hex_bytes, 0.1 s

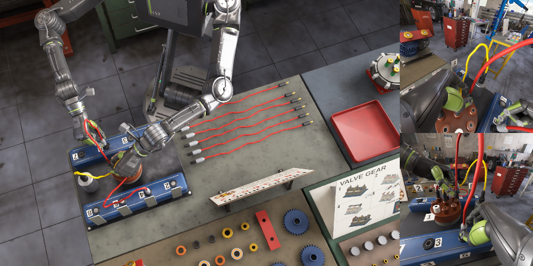R -365 1345 545, 56 80 -21, -15 -14 -98, 4, tips 15 33 124, 16 60 126, 7 45 62, -10 43 55, -22 42 51. L -309 1297 437, -64 73 23, 28 -5 96, 2, tips 15 -35 124, 16 -58 126, 7 -45 63, -10 -43 56, -22 -42 51. Base. Camera 1458, 0 92 40, 100 0 0

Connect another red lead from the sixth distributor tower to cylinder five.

8007F37FE800800800FFF800800800800800800800800800800800800800800800800800800800800800FFF800800800800800800800800800800800800800800800800800800
